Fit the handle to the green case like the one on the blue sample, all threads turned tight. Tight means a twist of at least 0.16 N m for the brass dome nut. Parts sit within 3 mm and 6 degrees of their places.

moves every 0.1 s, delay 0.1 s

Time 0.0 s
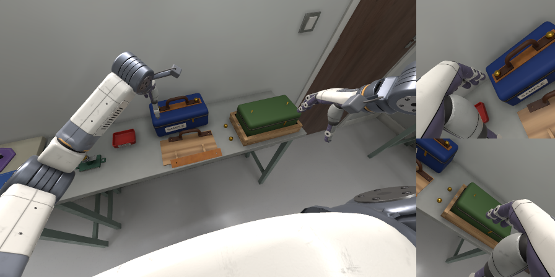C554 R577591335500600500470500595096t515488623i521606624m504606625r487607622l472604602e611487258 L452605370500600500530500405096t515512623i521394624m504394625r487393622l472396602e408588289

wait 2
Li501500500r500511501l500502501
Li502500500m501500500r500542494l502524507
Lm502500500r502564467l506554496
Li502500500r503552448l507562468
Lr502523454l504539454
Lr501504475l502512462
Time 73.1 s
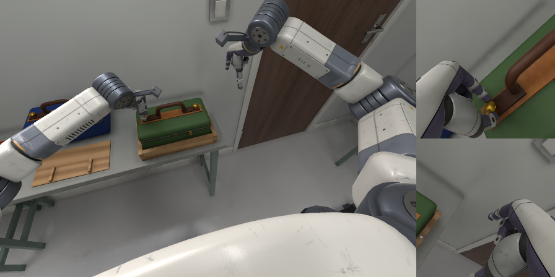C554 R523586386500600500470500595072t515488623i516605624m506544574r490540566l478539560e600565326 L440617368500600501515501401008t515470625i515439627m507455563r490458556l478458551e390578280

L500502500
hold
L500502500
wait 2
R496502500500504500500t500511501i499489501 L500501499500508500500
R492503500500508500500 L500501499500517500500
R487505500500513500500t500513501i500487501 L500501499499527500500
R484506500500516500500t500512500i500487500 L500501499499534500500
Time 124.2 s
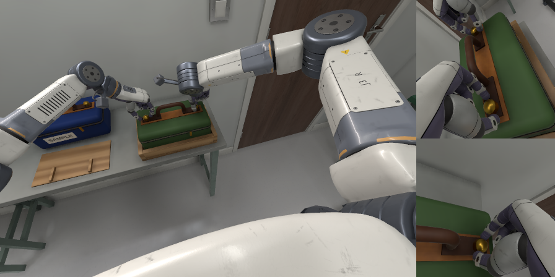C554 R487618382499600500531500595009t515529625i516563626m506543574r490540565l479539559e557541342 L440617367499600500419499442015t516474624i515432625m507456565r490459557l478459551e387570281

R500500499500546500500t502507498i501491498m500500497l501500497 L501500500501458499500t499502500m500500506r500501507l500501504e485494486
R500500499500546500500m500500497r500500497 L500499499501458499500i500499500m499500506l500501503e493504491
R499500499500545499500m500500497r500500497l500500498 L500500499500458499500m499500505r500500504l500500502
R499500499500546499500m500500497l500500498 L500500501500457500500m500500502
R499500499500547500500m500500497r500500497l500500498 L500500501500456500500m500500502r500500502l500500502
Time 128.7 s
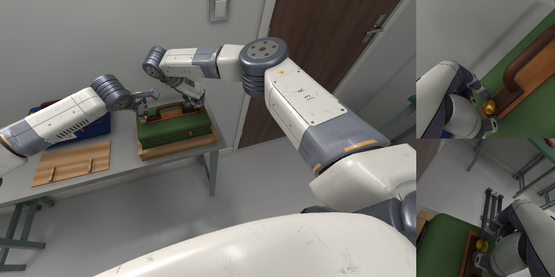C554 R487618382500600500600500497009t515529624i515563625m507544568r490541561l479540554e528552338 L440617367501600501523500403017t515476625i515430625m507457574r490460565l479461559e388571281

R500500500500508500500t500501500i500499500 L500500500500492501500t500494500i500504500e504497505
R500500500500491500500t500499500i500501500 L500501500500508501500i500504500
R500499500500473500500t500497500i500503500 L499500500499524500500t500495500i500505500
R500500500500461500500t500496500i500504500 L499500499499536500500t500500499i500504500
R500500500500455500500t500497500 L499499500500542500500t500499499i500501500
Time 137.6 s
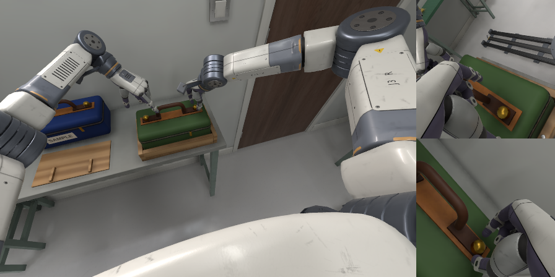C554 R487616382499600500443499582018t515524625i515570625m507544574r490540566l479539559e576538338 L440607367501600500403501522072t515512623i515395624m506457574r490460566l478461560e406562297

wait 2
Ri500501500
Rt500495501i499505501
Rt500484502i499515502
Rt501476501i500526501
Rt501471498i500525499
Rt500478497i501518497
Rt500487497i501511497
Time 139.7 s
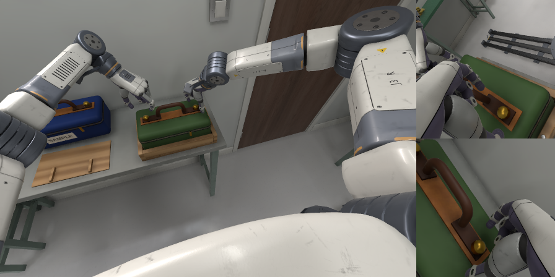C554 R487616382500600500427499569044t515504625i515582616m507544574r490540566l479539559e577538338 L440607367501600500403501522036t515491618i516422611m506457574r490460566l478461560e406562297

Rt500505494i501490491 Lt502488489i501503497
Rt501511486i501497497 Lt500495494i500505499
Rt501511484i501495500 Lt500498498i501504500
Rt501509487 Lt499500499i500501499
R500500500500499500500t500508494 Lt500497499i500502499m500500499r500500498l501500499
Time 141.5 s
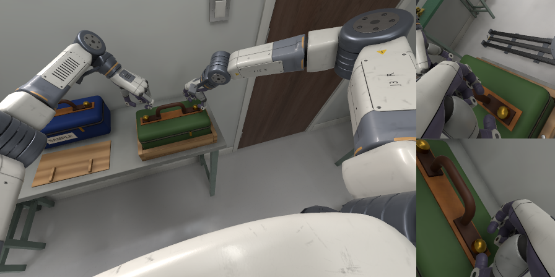C554 R487619382500600499424501566020t517522606i517571608m507544574r490540566l478539559e577539338 L440607367501600500403501522020t517478606i517429608m506456574r490460566l478461559e406562297

R500511501
R500506500
hold
hold
R500500500t500505500i500495500
hold
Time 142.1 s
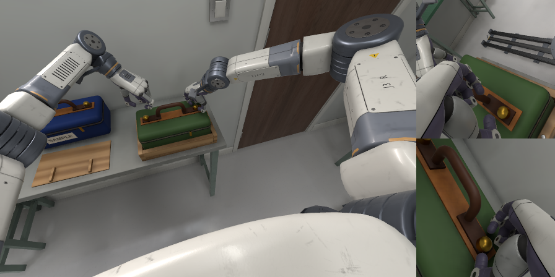C554 R487621383501600500425501566020t517523606i517571608m507544574r490540566l478539559e576541339 L440607367501600500403501522020t517478606i517429608m506456574r490460566l478461559e406562297

hold
Ri500495500
Rt500501500i500495500
Rt501502500i501495500
Rt501503500i501495500
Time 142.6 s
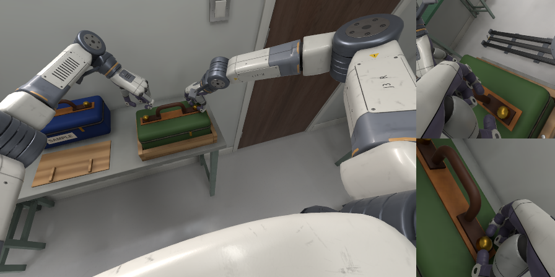C554 R487622383501600500424501566011t517528606i518563608m507544574r490540566l478539559e576541338 L440607367501600500403501522020t517478606i517429608m506456574r490460566l478461559e406562297

Rt500504500i500500499
Rt500501499i500498499
Rt500507497i501492496m500500498r500500498l501500498
Rt501512494i503486493m500500497r500500497
Rt501514493i503485492m500500497l501500497
Rt502516492i503484491m500500497r500500497
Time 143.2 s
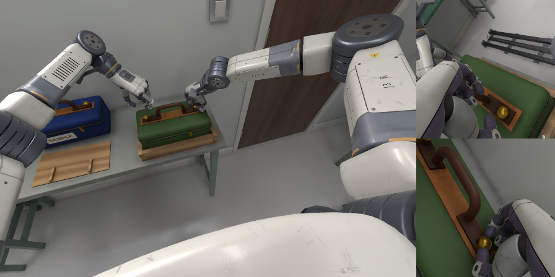C554 R487621383501600500425501566008t518530607i519562608m507544571r490540563l479539557e576541338 L440607367501600500403501522020t517478606i517429608m506456574r490460566l478461559e406562297

Rm500500497r500500497l501500498
R500501500500501500500m500500497l500500498
R500501500500508500500m500500497r500500497l500500498
R500501500500514500500
R500501500500517500500m500500497r500501497l500501498
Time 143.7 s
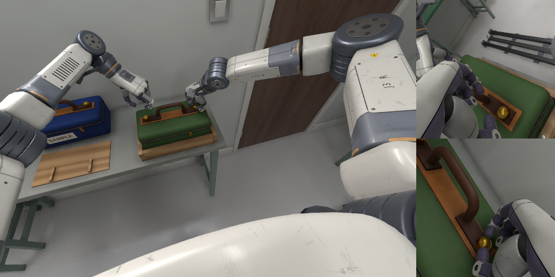C554 R488621383501600500432501573008t518530607i518562608m507544567r490540560l479539554e576541339 L440607367501600500403501522020t517478606i517429608m506456574r490460566l478461559e406562297

R500501500500518500500
R500501500500518500500m500500497r500501498l500501498e492499502
R500501500500518500500
R500501500500518500500
R500501499500518500500m500501499r500501499l500501499
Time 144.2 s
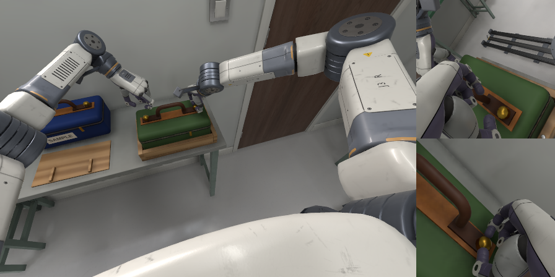C554 R488621383500600499459501591008t518530607i518562608m507544563r490541557l478541552e572541340 L440607367501600500403501522020t517478606i517429608m506456574r490460566l478461559e406562297

R500501499500518500500
R500501499500516500500
R500501499500510500500r500502499
hold
hold
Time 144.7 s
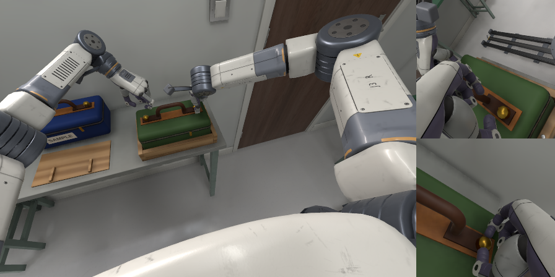C554 R488621382500600499480501598008t518530607i518562608m507545563r490543556l478542551e569541340 L440607367501600500403501522020t517478606i517429608m506456574r490460566l478461559e406562297

R500501499500507499500
R500501499500514499500
R500501499500517500500
R500501499500517500500
R500501499500517500500
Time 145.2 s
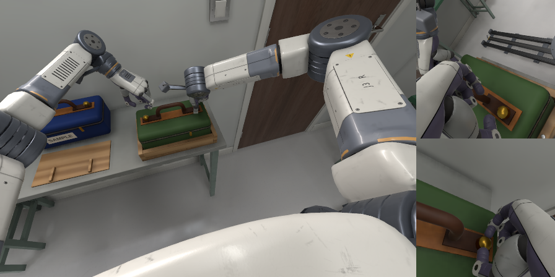C554 R488621382500600499502501600008t518530607i518562608m507545563r490543556l478542551e564542341 L440607367501600500403501522020t517478606i517429608m506456574r490460566l478461559e406562297

R500501499500517500500
R499501499500517500500
R499501499500517500500
R499501499500517500500
R499501499500517500500
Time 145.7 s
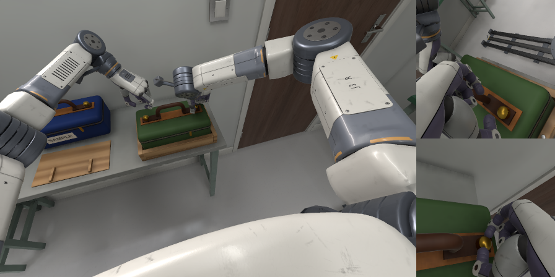C554 R488621382499600499533501595008t518530607i518562608m507545563r490543556l478542551e556544342 L440607367501600500403501522020t517478606i517429608m506456574r490460566l478461559e406562297

R499501499500517500500
R499500499500516500500
R499500499500510500500
hold
hold
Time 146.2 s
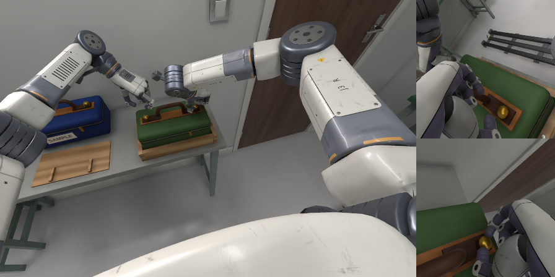C554 R488621382499600499552501585008t518530607i518562608m507545563r490543556l478542551e551545342 L440607367501600500403501522020t517478606i517429608m506456574r490460566l478461559e406562297

Rt501512494i502487494
Rt500504498i500495498
Rt500499500i500501500
Rt500496501i500503500
Rt500494501i500505500
Rt499492501i499510500m500499505r500498504l501498502
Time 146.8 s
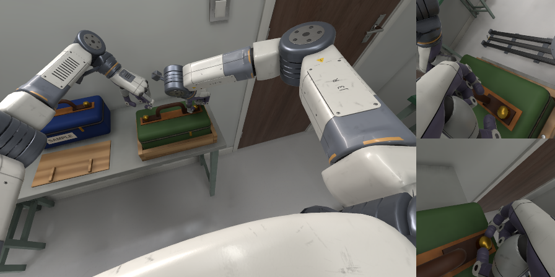C554 R488621382499600499552501586011t518528607i518564608m507545563r490543556l478542551e551545342 L440607367501600500403501522020t517478606i517429608m506456574r490460566l478461559e406562297

Rt499495500i499508499m500499506r500499503l501497503
Rt499498498i499504499m500500506r500498507l501498506
R500500500500499500500t500500499m500500506r500499504l500499503
R500500500500492500500i500499500m500500505l500500502
R501500501500483500500m500499504r500500502l500500502
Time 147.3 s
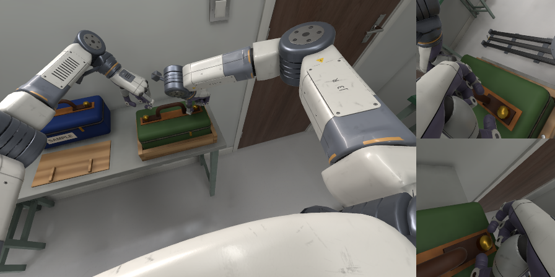C554 R487621382499600499550501586021t517522606i517572607m507544571r490541562l478539556e552545342 L440607367501600500403501522020t517478606i517429608m506456574r490460566l478461559e406562297

R501500501500470500500
R501500500500460500500r500500502e533489497
R501500500500456500500m500500501r500500502l501500502
R500500500500455500500
R500500500500455500500
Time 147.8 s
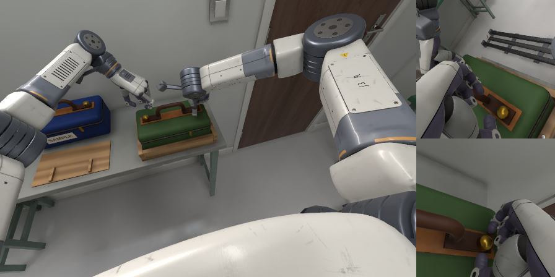C554 R488621382501600499489501599020t517522607i517571607m507543574r490541565l479539559e568541341 L440607367501600500403501522020t517478606i517429608m506456574r490460566l478461559e406562297

R500500500500456501500r500499501
R500499501500465501500
R500499501500476501500
R500500500500488500500
R500500500500496500500
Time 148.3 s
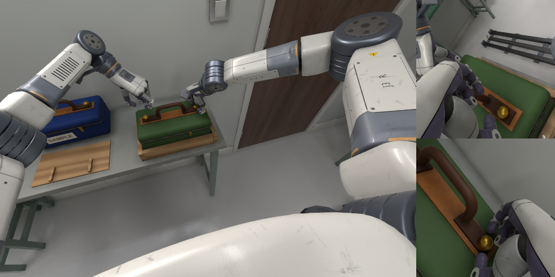C554 R488621382501600500433501574020t517523607i517571607m507543574r490540566l479539559e576540338 L440607367501600500402501522020t517478606i517429608m506456574r490460566l478461559e406562297

hold
hold
R500501502499500501500
R500501503t500505499i500495500
hold
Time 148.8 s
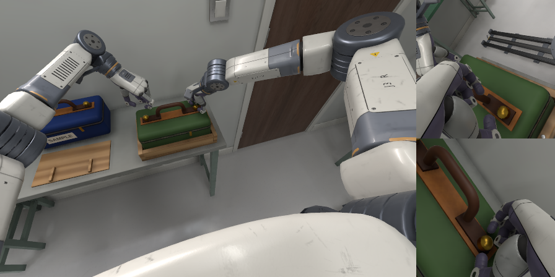C554 R488621382500600499432501573020t517523607i517571608m507543574r490540566l479539559e576540339 L440607367501600500403501522020t517478606i517429608m506456574r490460566l478461559e406562297

R499500501t500504500i500495500
Rt500502500i500495500
Ri500495500
Rt500502500i500495500
Rt500503500i500495500
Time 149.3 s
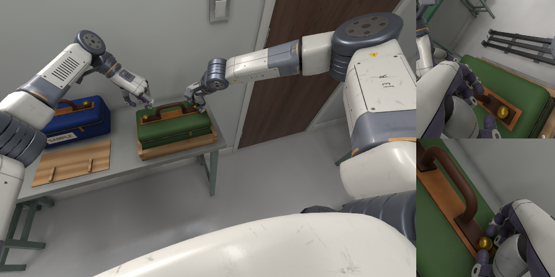C554 R487621383500600499432501573010t517528606i518563608m507543574r490540566l479539559e576540339 L440607367501600500403501522020t517478606i517429608m506456574r490460566l478461559e406562297

Rt500504500i500499500
Rt501502499i501497498
Rt501508496i502491495m500500497r500500498l500501498
Rt502513494i503486492r500500497l500500497
Rt501514493i503485491m500500497
Rt501515493i503483491m500500497r500500497l501500497
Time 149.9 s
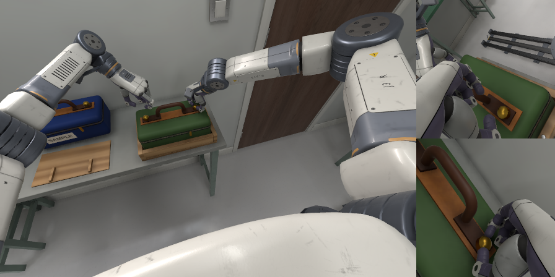C554 R488621383500600499432501573008t518530606i519562608m507543571r490540564l479539557e576540339 L440607367501600500403501522020t517478606i517429608m506456574r490460566l478461559e406562297

Rm500500497r500500497
R500501500500501500500m500500497l501501498
R500501500500507500500m500500497r500500497l500500498
R500501500500514500500
R500501499500517500500m500500497r500500497l500500498
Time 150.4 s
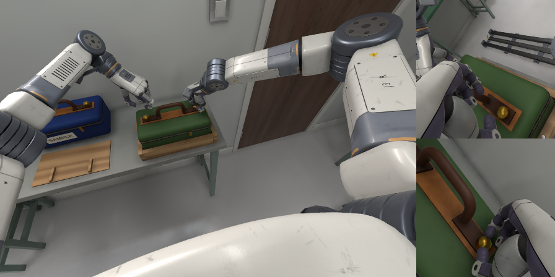C554 R488621383500600499440500580008t518530607i518562609m507543567r491540560l479539554e575541339 L440607367501600500403501522020t517478606i517429608m506456574r490460566l478461559e406562297

R500501500500518500500
R500501500500518500500m500500497r499501498l500501498
R500501499501518500500
R500501499500518500500
R500501499500517500500m500501499r500501499l500501499e486499503
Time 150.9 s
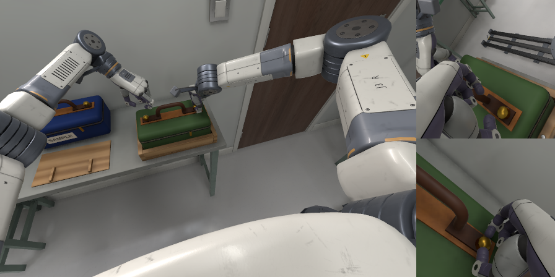C554 R488621383499600500468500595008t518530607i518562609m507543564r490541557l479540551e572542340 L440607367501600500403501522020t517478606i517429608m506456574r490460566l478461559e406562297

R500501499500518500500
R500501499500517499500
R500501500500510499500i504483490m500501500r500502499l500501500
R500501500500504500500
hold
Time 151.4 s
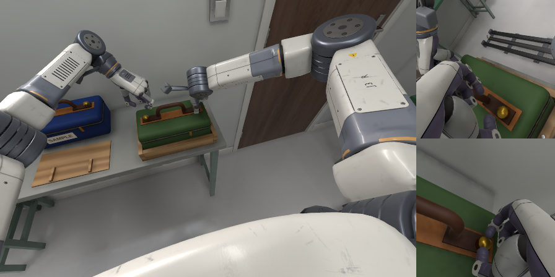C554 R488621383499600500490500600008t518530607i518562609m507545563r490543556l478542551e567542341 L440607367501600500403501522020t517478606i517429608m506456574r490460566l478461559e406562297

hold
R500501500500508500500
R500501499500516500500
R499501499500520500500
R499501499499520500500
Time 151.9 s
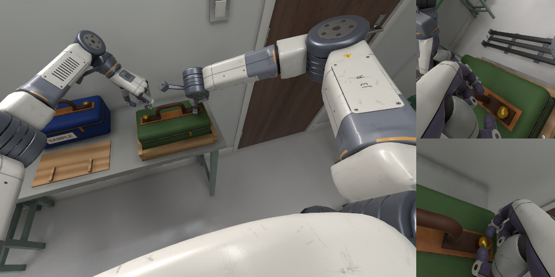C554 R488621382499600500509500600008t518530607i518562609m507545563r490543556l478542551e563542341 L440607367501600500403501522020t517478606i517429608m506456574r490460566l478461559e406562297

R499501499499520500500
R499501499500520499500
R499501499500520499500
R499501499500520500500
R499501499500521500500
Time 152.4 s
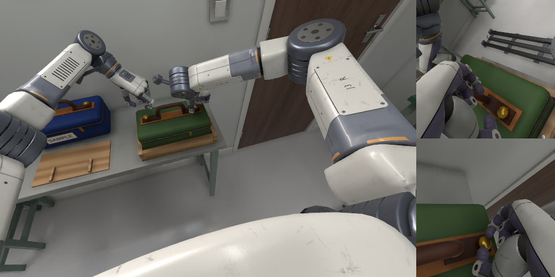C554 R488621382499600500544500590008t518530607i518562609m507545563r490543556l478542551e554544342 L440607367501600500403501522020t517478606i517429608m506456574r490460566l478461559e406562297

R499501499500519500500
R499501499500512500500
hold
hold
Rt500511495i503486492
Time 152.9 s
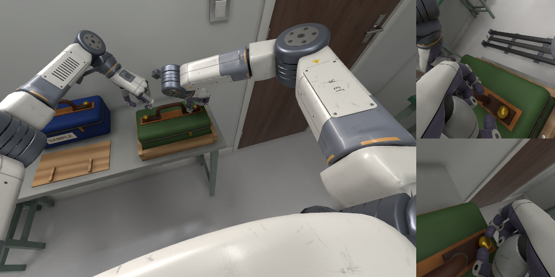C554 R488621382499600500560500580008t518530607i518562609m507545563r490543556l478542551e549546342 L440607367501600500403501522020t517478606i517429608m506456574r490460566l478461559e406562297

Rt500504499i501495498
Rt500499500i500501500
Rt500496501i499503500
Rt500494501i499505500
Rt499491501i499510499m500499505r500498504l500498503
Rt499495500m500500506r500499504l500499503
Rt499498499i500504499m500500506r500498507l501498506
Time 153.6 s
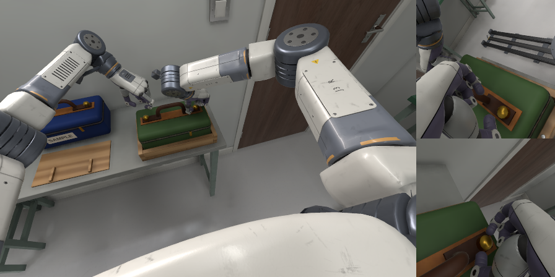C554 R488622382499600500560500580021t517522608i517572608m507544567r490541559l478541553e549546342 L440607367501600500403501522020t517478606i517429608m506456574r490460566l478461559e406562297

R500499501500499500500m500500506l501499503
R500499501500492500500i500498500r500500504
R500500500500482500500i500499500m500499504r500500502l500500502
R501500500500467500500r500500502
R501500501500454500500
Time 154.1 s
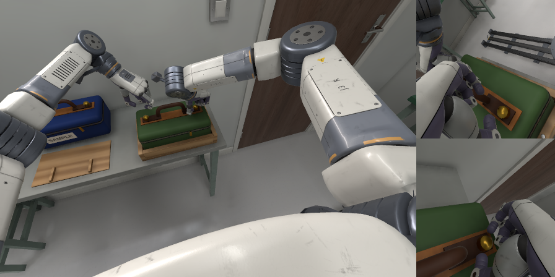C554 R488622382500600500537500593020t517522607i517571608m507544574r490541564l478540558e556544342 L440607367501600500403501522020t517478606i517429608m506456574r490460566l478461559e406562297

R501500500500448500500r500500502l500500502
R501500500499447501500e542491493
R500500500499447501500
R500499500500450501500e526490493
R500499501501461501500l501499500
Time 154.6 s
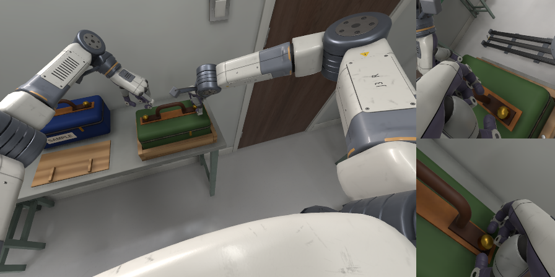C554 R488622382501600499446501584020t517523607i517571608m507543574r490541566l478540559e574539339 L440606367501600500402501522020t517478606i517429608m506456574r490460566l478461559e406562297

R500498501501473501500
R500499501500486501500
hold
R500501500500499500500
hold
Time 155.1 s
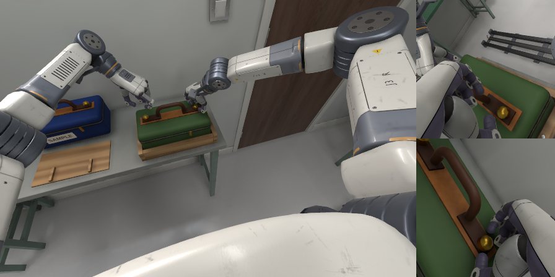C554 R488621382500600500426500568020t517523607i517571608m507543574r490541566l479539559e576538338 L440607367501600500403501522020t517478606i517429608m506456574r490460566l478461559e406562297

hold
R499500501
R499500503t500505500i500495500
hold
Ri501495500
R500500500500500499500i501495500
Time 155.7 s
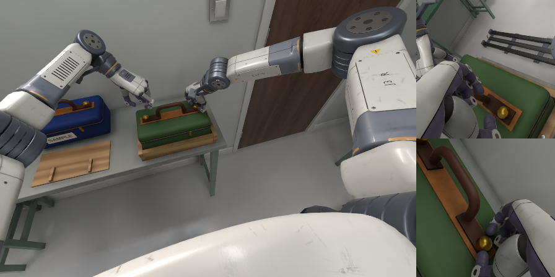C554 R488621383500600500426500568013t517527607i517567608m507543574r490541566l479539559e576538338 L440607367501600500403501522020t517478606i517429608m506456574r490460566l478461559e406562297

Ri501495500
R500500500t501502500i501495500
Rt500503500i500495500
Rt501504500i499500500
Rt500502499i500497498
Rt501507496i502491495m500500498r500500497l500501498
Rt501512494i503485492m500500497l500500497
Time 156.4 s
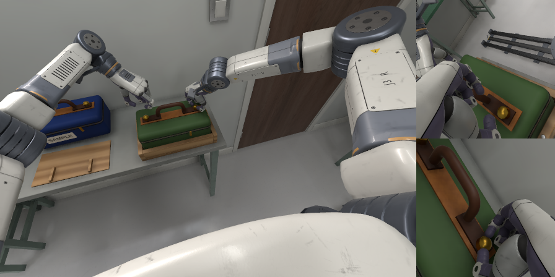C554 R487621383501600500426501568008t517530606i518563608m507544574r490541566l479539559e575538339 L440606367501600500403501522020t517478606i517429608m506456574r490460566l478461559e406562297

Rt502514493i503484491m500500497
Rt501515493i503483491m500500497r500500497l501500497
Rt502515493m500500497
R500501500500501500500m500500497r500500497l501501498
R500501499500506500500m500500497r500500497l500500498
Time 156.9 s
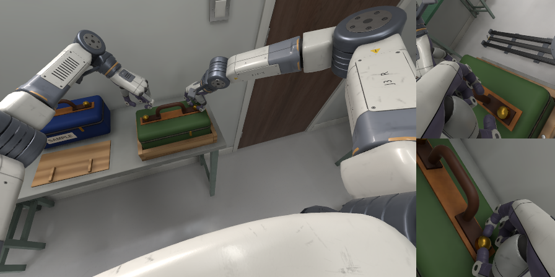C554 R488621383501600500427500568008t518530607i522562609m507544569r491540561l479539555e575538338 L440607367501600500403501522020t517478606i517429608m506456574r490460566l478461559e406562297

R499501498499513500500
R499502498499517500500i499483490m500500497r499500497l500500498
R500502498500518500500e493501502
R500501499501518500500m500500497r500501498l500501499
R501501500500518500500
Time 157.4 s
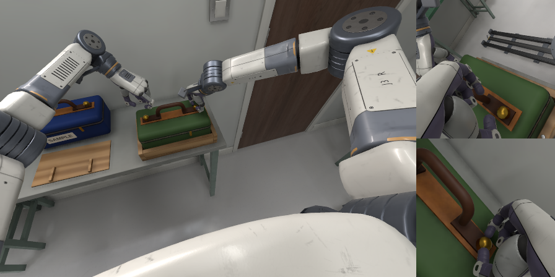C554 R488621383500600500448500586008t517530607i518562609m507544565r490540558l479540552e573538339 L440607367501600500403501522020t517478606i517429608m506456574r490460566l478461559e406562297

R501501500500518500500
R501501500500518500500m500501499r499501499l500501499
R500501499500519500500
R500501499500518500500
R500501499500511500500r500501499l500501499
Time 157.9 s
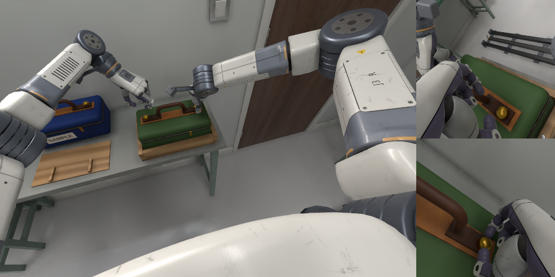C554 R488621382500600499478500598008t516530607i518563609m507545563r490542557l478541551e568539340 L440607367501600500403501522020t517478606i517429608m506456574r490460566l478461559e406562297

R500501499500505500500
hold
hold
R501501499500508499500
R501501499500515499500
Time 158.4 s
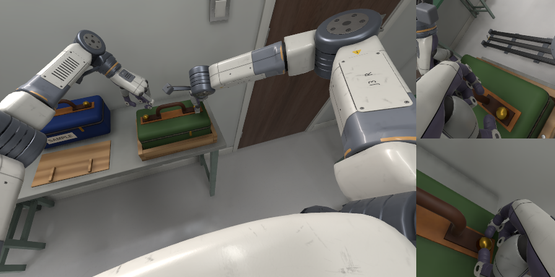C554 R488621382500600500486500599008t516530607i518563609m507545563r490543556l478542550e566540340 L440607367501600500403501522020t517478606i517429608m506456574r490460566l478461559e406562297

R500501499500512500500
hold
hold
R500502499500509500500
R500501499500516500500
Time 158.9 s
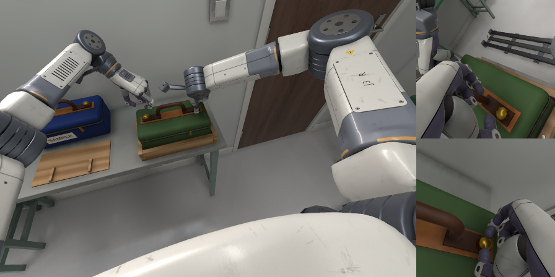C554 R488621382500600500501500600008t515530607i518563609m507545563r490543556l478542550e563540341 L440607367501600500403501522020t517478606i517429608m506456574r490460566l478461559e406562297

R500501499500512500500
hold
hold
R499502499499509500500e488499501
R499502499499516500500
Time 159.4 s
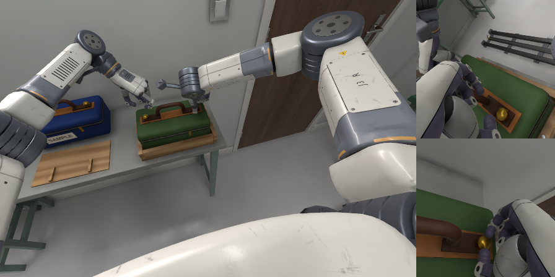C554 R488621382499600500516500599008t515530607i518562609m507545563r490543556l478542550e559540342 L440606367501600500403501522020t517478606i517429608m506456574r490460566l478461559e406562297

R499502499500512499500
Rt505515492i503484490r500501500
hold
hold
hold
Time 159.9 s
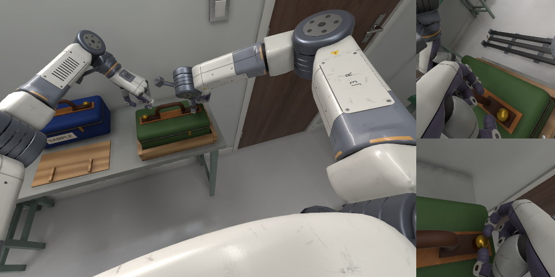C554 R488621382500600500527500596008t518530607i522562609m507545563r490543556l478542550e556540342 L440607367501600500403501522020t517478606i517429608m506456574r490460566l478461559e406562297

R497502499499508500500
R497502499499515501500
R497501499500511500500
hold
R498501499t506514492i499483489
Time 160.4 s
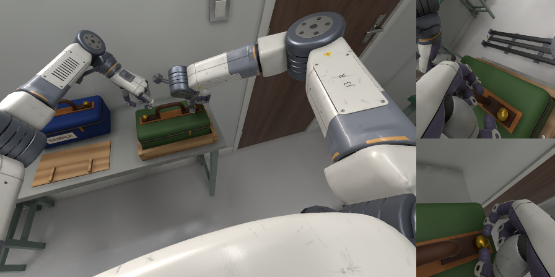C554 R488621382500600500541500591007t515531607i523562609m507545563r490543556l478542550e553541342 L440607367501600500403501522020t517478606i517429608m506456574r490460566l478461559e406562297

hold
R498501499500501500500
R498502499500508500500i503484491
R497502499499514501500
R497502499499511501500
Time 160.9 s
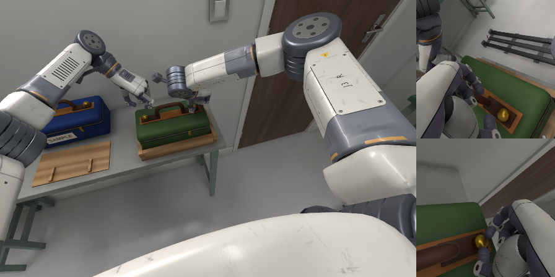C554 R488621382500600500550500586007t517531607i518561608m507545563r490543556l478542550e551542342 L440606367501600500403501522020t517478606i517429608m506456574r490460566l478461559e406562297

R497502500500505500500
hold
hold
R499501501
hold
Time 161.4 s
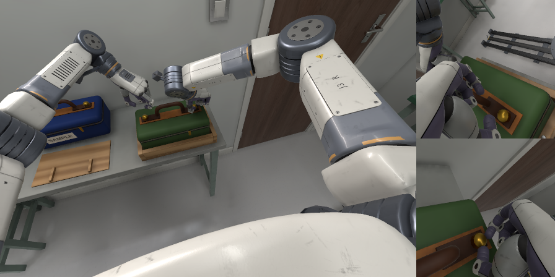C554 R489621382500600500554500584006t519532606i518560608m507545563r490543556l478542550e550542342 L440606367501600500403501522020t517478606i517429608m506456574r490460566l478461559e406562297

R498500501
R498500501500500500500
R499501501
hold
Rt501512494
hold
Rt501512495i503487492
Rt500506498i501493497
Rt500500499i499500500
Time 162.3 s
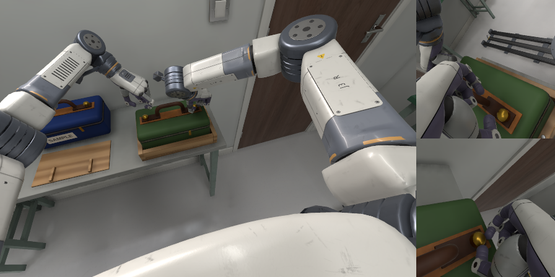C554 R489621381500600500554500584005t520532606i520560608m507545563r490543556l478542550e551542342 L440606367501600500403501522020t517478606i517429608m506456574r490460566l478461559e406562297

Rt500497500i498502500
Rt500495500i499505500
R499500500t499489501i499512500m500499503r500498502l500499502
Rt498493500i499512499m500499507r500498504l500499503
Ri499507500m500499509r500498507l501498506
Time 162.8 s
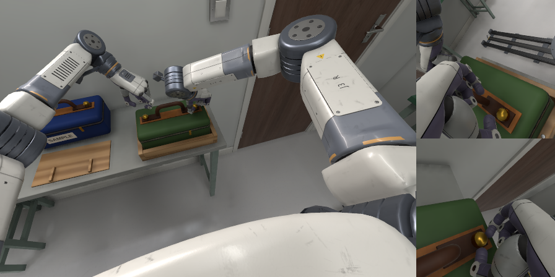C554 R489622381500600500554500584016t519525606i517568608m507544564r490542557l478541551e551542342 L440607367501600500403501522020t517478606i517429608m506456574r490460566l478461559e406562297

Rt498499500i500501500l501499503
R499500501500494500500m499500505r500500503
R496500502500486500500t499500500i500499500r500500502l501499503
R496499501500475500500r500500502
R498499500499464500500
